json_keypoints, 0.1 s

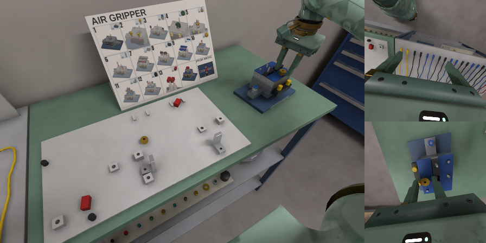R 456 -587 986, 1 1 -100, 98 17 2, 34. L 268 411 1123, 0 0 -100, 0 100 0, 110. Base. Head -29 49. Camera 156 -37 1318, 58 -32 -75, -48 -88 0
{"right": {"points": [454.6, -588.1, 1105.8, 429.9, -591.5, 985.4, 482.9, -582.2, 986.3]}, "left": {"points": [267.9, 410.3, 1242.9, 268.1, 475.8, 1123.2, 268.2, 345.8, 1122.6]}, "base": [0.0, 0.0, 0.000], "head": [-0.498, 0.850]}

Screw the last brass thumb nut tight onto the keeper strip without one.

{"right": {"points": [454.1, -587.7, 1108.7, 429.2, -590.9, 988.3, 482.2, -581.8, 989.1]}, "left": {"points": [267.9, 410.2, 1242.9, 268.1, 475.6, 1123.2, 268.2, 345.6, 1122.6]}, "base": [-0.1, -0.1, 0.000]}
